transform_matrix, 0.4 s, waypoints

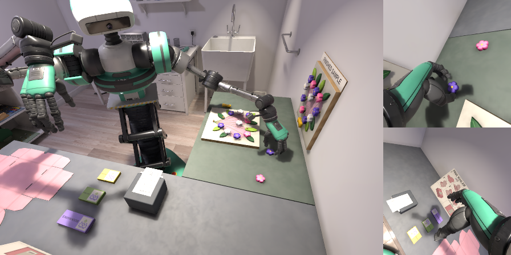R 487 -97 390, 0 0 -100, 100 0 0, 96, tips 15 -12 123, 21 106 124, 4 106 125, -13 107 122, -28 104 102. L 472 630 34, 0 -2 -100, -93 -38 0, 43, tips 15 -18 125, 24 -76 125, 6 -76 125, -10 -40 66, -21 -39 60. Base. Camera 961 198 667, -75 10 -65, 19 98 -7
right matrix: 0.001 1.000 -0.001 0.487 1.000 -0.001 0.000 -0.097 0.000 -0.001 -1.000 0.390; gripper: 0.096; thumb: 0.015 -0.012 0.123; index: 0.021 0.106 0.124; middle: 0.004 0.106 0.125; ring: -0.013 0.107 0.122; little: -0.028 0.104 0.102
left matrix: 0.380 -0.925 0.002 0.472 -0.925 -0.380 -0.017 0.630 0.016 0.005 -1.000 0.034; gripper: 0.043; thumb: 0.015 -0.018 0.125; index: 0.024 -0.076 0.125; middle: 0.006 -0.076 0.125; ring: -0.010 -0.040 0.066; little: -0.021 -0.039 0.060
base: 0.000 0.000 0.000

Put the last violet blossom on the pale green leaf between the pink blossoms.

left matrix: 0.380 -0.925 0.002 0.471 -0.925 -0.380 -0.017 0.629 0.017 0.004 -1.000 0.019; gripper: 0.034; thumb: 0.015 -0.024 0.125; index: 0.024 -0.071 0.125; middle: 0.006 -0.071 0.125; ring: -0.010 -0.040 0.067; little: -0.021 -0.040 0.059
